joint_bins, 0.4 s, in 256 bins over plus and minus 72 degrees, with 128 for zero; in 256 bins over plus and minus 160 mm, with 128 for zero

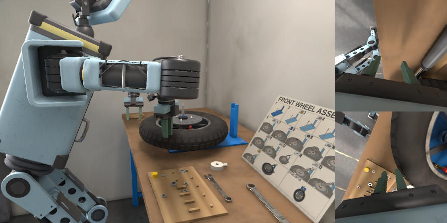R joints 114 38 -98 125 83 -83 133, 386 -131 136, 1 1 -100, 71 71 2, 22. L joints 88 90 -88 123 100 -61 -76, 317 359 70, -9 -40 -91, 98 -19 -1, 57. Torso joints 419. Base. Camera 158 -994 449, 25 94 -25, 97 -26 -2

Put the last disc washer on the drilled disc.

118 149 117 138 109 137 111 52 128 128 128 128 128 128 128 132 127 128 128 128
